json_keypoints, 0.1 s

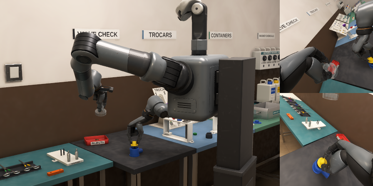R 441 -103 77, -6 17 -98, 99 12 -4, 8, tips 17 29 123, 25 62 125, 6 44 67, -13 41 60. L 553 23 264, 24 -21 -95, -37 88 -29, 24, tips 16 -26 123, 25 -67 125, 6 -68 124, -14 -43 56. Base. Camera -494 1283 574, 54 -83 -15, -84 -54 -1
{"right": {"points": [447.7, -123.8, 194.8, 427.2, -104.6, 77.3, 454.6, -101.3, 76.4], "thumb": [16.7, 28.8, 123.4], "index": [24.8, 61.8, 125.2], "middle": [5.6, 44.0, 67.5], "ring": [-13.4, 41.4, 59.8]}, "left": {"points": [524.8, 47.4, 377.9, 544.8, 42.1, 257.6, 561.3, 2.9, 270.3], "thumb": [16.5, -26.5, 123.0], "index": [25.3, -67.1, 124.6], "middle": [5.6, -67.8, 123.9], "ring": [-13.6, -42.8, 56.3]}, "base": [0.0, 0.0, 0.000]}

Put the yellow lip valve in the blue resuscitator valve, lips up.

{"right": {"points": [451.4, -125.9, 187.8, 431.9, -104.3, 71.0, 451.7, -101.9, 69.8], "thumb": [17.9, 34.3, 122.0], "index": [24.8, 55.7, 123.4], "middle": [5.6, 44.0, 68.1], "ring": [-13.3, 41.4, 59.7]}, "left": {"points": [524.9, 47.5, 377.9, 547.6, 35.6, 259.7, 558.6, 9.5, 268.2], "thumb": [19.6, -51.8, 114.9], "index": [24.4, -54.2, 121.1], "middle": [5.6, -54.1, 118.8], "ring": [-13.5, -42.9, 56.4]}}
